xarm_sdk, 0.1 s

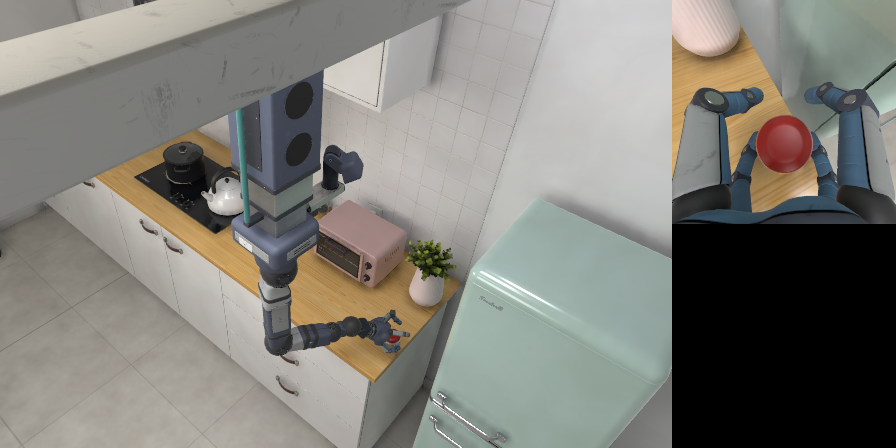R 422 -191 73, 75 -34 -57, -66 -48 -58, 75, tips 0 -42 147, 42 0 147, 3 48 147, -48 -2 148. Base. Camera -688 -766 1680, 58 48 -66, 67 -74 6
arm.set_servo_cartesian([422.1, -190.8, 72.9, -134.5, -35.5, -84.4])
arm.set_gripper_position(423)
arm.move_thumb(0.0, -42.3, 146.7)
arm.move_index(42.4, 0.0, 146.7)
arm.move_middle(2.6, 48.3, 147.5)
arm.move_ring(-47.6, -2.4, 147.6)
base.move(0.0, 0.0, 0.0)

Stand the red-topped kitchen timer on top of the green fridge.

arm.set_servo_cartesian([418.2, -189.2, 98.2, -134.5, -35.5, -84.4])
arm.set_gripper_position(338)
arm.move_thumb(0.0, -42.9, 146.6)
arm.move_index(42.7, 0.0, 146.8)
arm.move_middle(-6.5, 34.8, 144.5)
arm.move_ring(-34.1, 6.1, 144.7)
